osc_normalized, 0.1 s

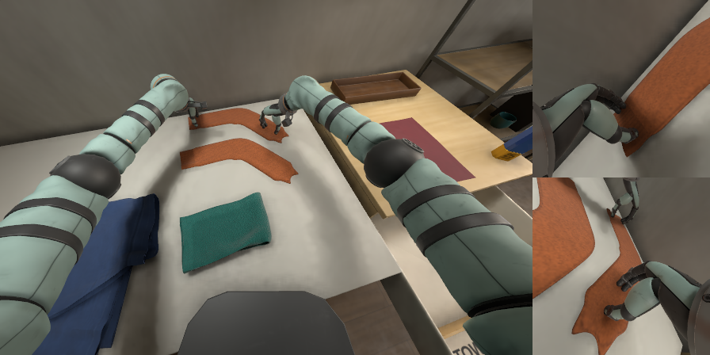R 718 -14 777, 2 3 -100, 60 80 3, 39, tips 13 13 104, 18 65 105, 3 65 105. L 771 272 774, 3 1 -100, -97 -22 -3, 39, tips 13 -13 104, 18 -65 105, 3 -65 105. Base. Head 0 42. Camera 215 1 1232, 54 0 -84, 0 -100 0

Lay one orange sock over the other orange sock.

[0.000, 0.000, 0.000, 0.000, 0.000, 0.000, 0.02, 0.000, 0.000, 0.000, 0.000, 0.000, 0.000, 0.000, 0.000, 0.000, -0.006, -0.006, -0.005, 0.000, 0.000, 0.000, 0.03, 0.000, 0.000, 0.000, 0.000, 0.000, 0.000, 0.000, 0.000, 0.000, 0.000, 0.000, 0.000, 0.000, 0.000]
